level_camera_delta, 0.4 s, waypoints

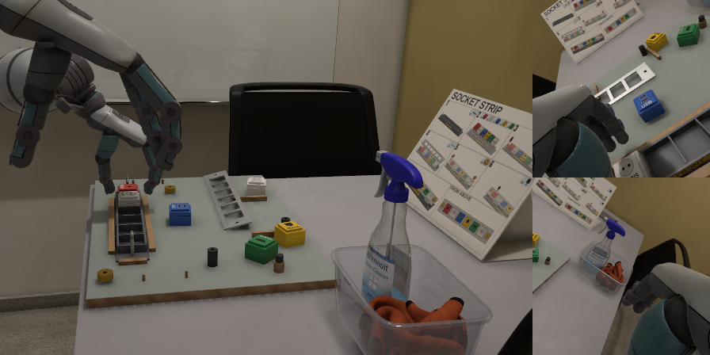R -173 172 599, 0 100 0, 97 0 24, 119, tips 21 -14 152, 30 130 154, 6 130 155. L -268 409 1174, 1 100 0, -98 1 -22, 58, tips 21 -18 153, 33 -96 155, 9 -97 155. Base. Camera 487, 1 31 95, 100 -5 0

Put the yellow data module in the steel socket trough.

R500500500t500500500i500500500 L548461481500498500503t500501500i500499500m500499500 B500500500
